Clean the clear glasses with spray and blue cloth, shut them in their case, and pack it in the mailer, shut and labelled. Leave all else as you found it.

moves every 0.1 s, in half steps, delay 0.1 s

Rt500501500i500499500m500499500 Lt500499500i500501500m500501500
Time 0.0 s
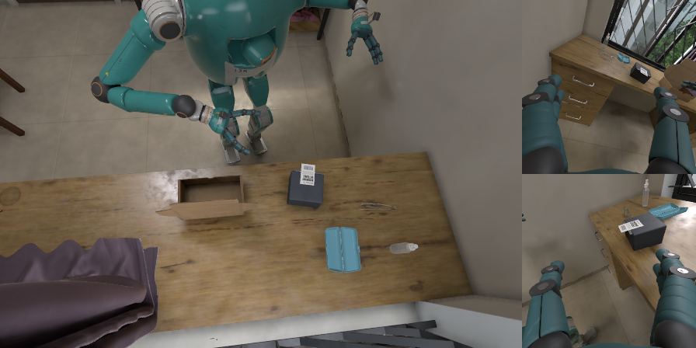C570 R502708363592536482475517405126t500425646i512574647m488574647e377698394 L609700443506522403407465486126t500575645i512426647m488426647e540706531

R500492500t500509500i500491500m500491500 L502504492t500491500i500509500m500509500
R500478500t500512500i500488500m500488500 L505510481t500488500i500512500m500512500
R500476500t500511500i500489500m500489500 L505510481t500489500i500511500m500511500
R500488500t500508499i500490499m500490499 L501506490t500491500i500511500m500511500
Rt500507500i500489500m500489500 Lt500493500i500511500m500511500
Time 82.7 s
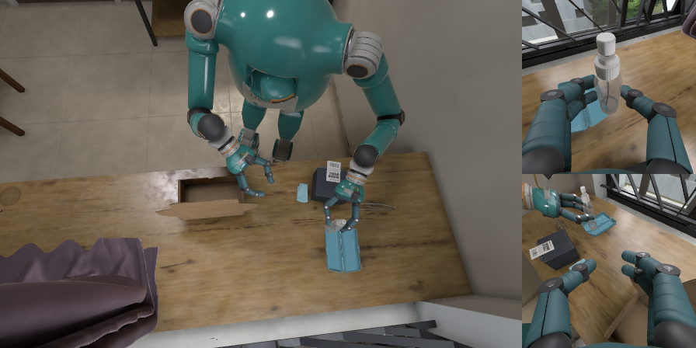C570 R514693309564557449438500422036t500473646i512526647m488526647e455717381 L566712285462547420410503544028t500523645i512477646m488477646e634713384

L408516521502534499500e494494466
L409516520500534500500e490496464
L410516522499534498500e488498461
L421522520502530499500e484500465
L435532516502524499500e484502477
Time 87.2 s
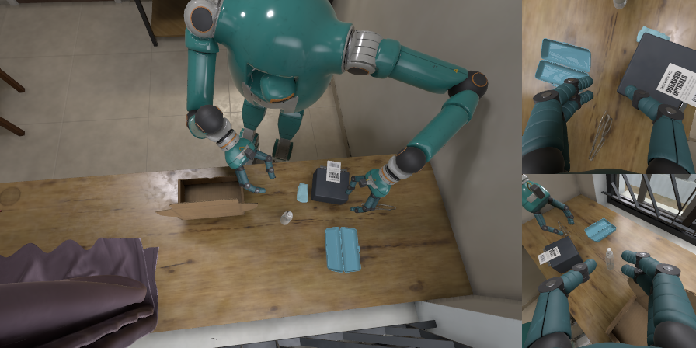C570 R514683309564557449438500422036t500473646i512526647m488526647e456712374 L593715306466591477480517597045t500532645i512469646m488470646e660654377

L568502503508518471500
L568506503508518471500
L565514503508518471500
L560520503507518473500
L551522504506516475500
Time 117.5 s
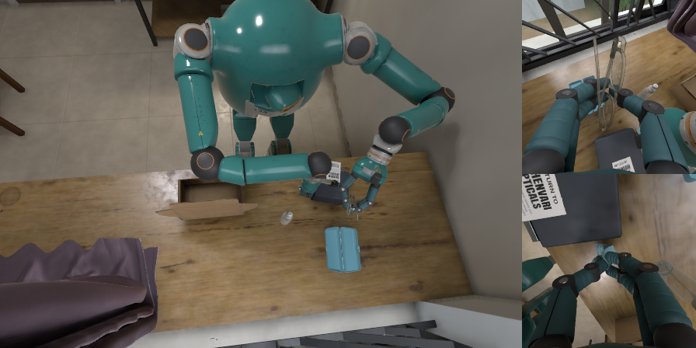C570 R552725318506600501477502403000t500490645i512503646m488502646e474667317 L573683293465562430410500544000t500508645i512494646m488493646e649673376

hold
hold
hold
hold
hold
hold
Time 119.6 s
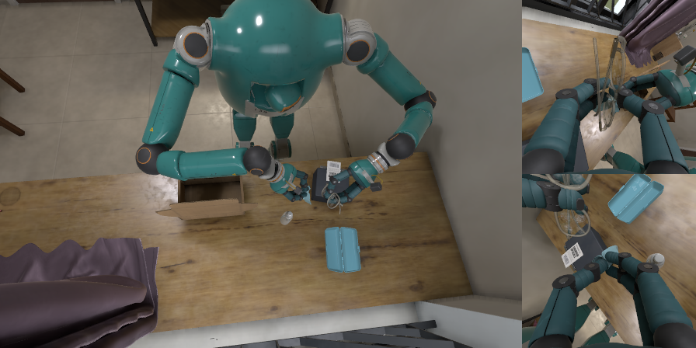C570 R542699306565575486443536426000t500490645i512503646m488502646e431676323 L561688301426547451433439543000t500508645i512494646m488493646e647689385

R484466486502520473500
R484468486502520473500
R484468486502520473500
R487468487502520473500
R487470487502520476500
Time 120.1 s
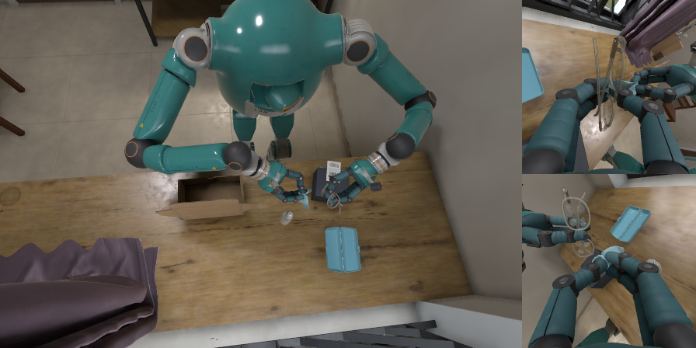C570 R538689302578556473441553439000t500491645i512503646m488502646e423682330 L561688301426547451433440543000t500508645i512494646m488493646e647689385

R491482494501512486500
Lt500493497i500502499
hold
hold
hold
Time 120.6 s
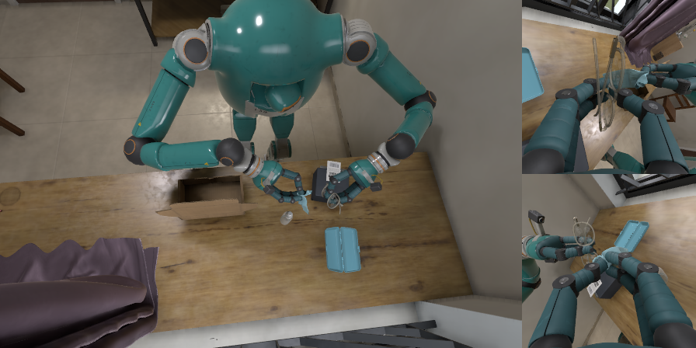C570 R537686301581549468442559444000t500491645i512503646m488502646e421684332 L561688301426547451433440543000t500508645i512494646m488493646e647689384

hold
R502502499 L498500501
hold
hold
hold
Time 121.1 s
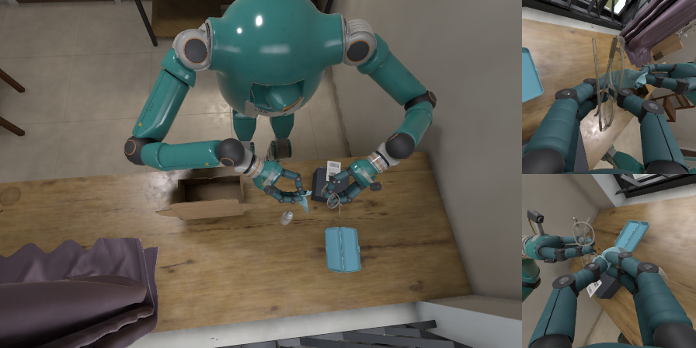C570 R537686301581549468442558444000t500491645i512503646m488502646e422684332 L561688301426547451433440543000t500508645i512494646m488493646e647689384

hold
hold
R524488493
R546476484
R560468480e562480460
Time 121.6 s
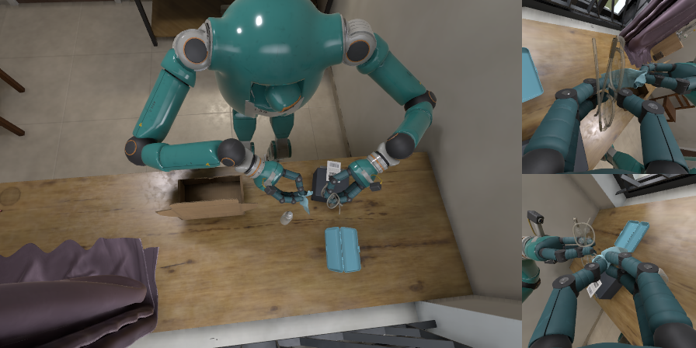C570 R540684300581549468442558443000t500491645i512503646m488502646e427684329 L561688301426547451433440543000t500508645i512494646m488493646e647689384

R565468479e566476462
R561476481e564484470
R554488486e555492478
R544500487
R533504492
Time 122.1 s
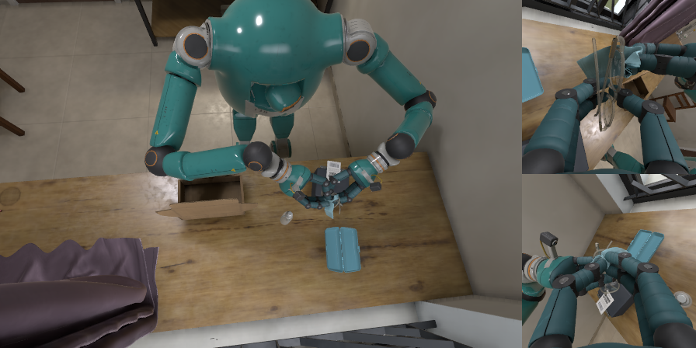C570 R557678295581549468442558443000t500491645i512503646m488502646e443680321 L561689301426547451433440543000t500508645i512494646m488493646e647689384

R523498503
R517492513 Lt500493497i500506498m500508497
R508500521 Lt500492496i500508497m500508496
R499516522 Lt500491496i500509497m500509496
R492526510
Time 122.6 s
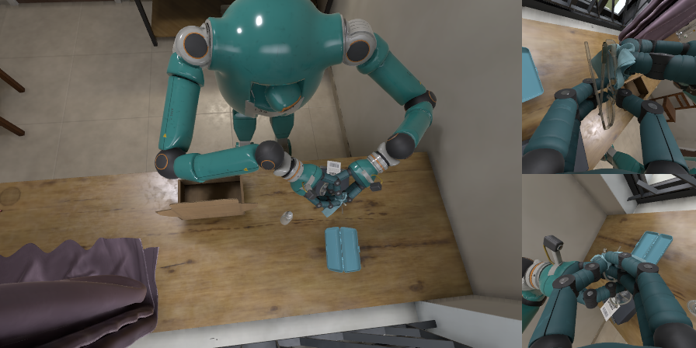C570 R561678297581549468442558443000t500491645i512503646m488502646e446681321 L561688301426547451433439543000t500507644i512493646m488494645e647689385

R487526498
R486520485 Lt500491496i500509497m500507498
R489510474
R494496471
R503482475
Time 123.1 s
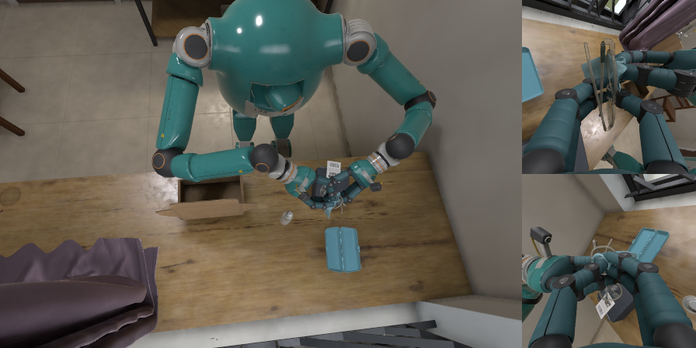C570 R558683295581549468442558443000t500491645i512503646m488501646e443683322 L561689301426547451433439543000t500505644i512493646m488494645e647689385

R513472490e513476487
R520472506e520478488
R518484522e517492494
R511502529
R500518526
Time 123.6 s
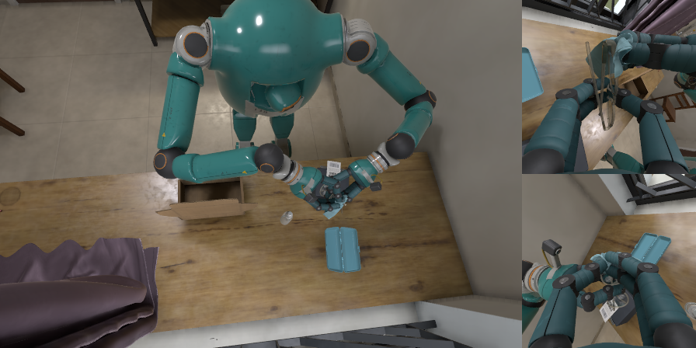C570 R561677296581549468442558443000t500491645i512503646m488502646e447679321 L561688301426547451433439543000t500506644i512494646m488495645e647689385

R492528517
R487528501
R486522485
R488512472
R492498467
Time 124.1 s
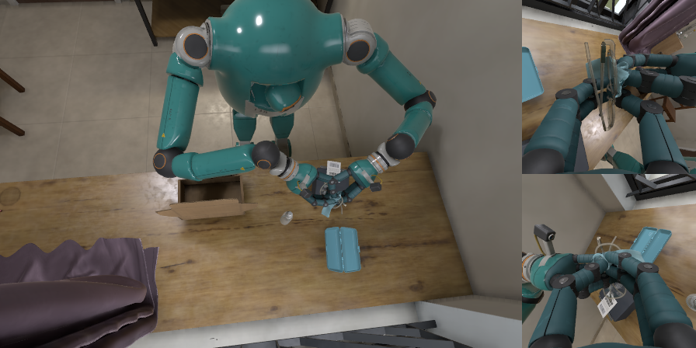C570 R559683297581549468442558443000t500491645i512503646m488501646e443683323 L561689301426547451433439543000t500505644i512493646m488495645e647689385

R500486474
R509476485
R517474501
R519480519e517488490
R513496525e510498496
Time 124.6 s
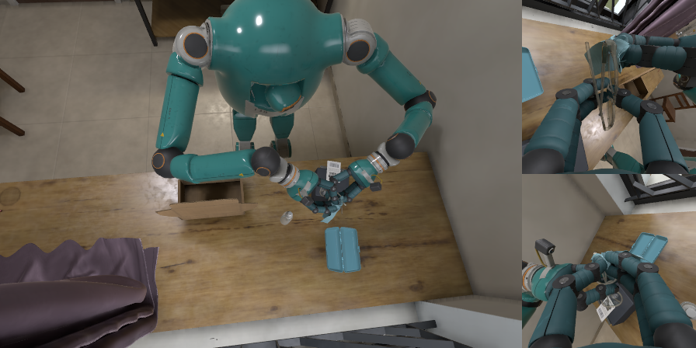C570 R560678294581549468442558443000t500491645i512503646m488502646e446679320 L561688301426547451433439543000t500505644i512493646m488495645e647689385

R502512522e500510504
R494520513e491514508
R489522502
R490516492
R492510484
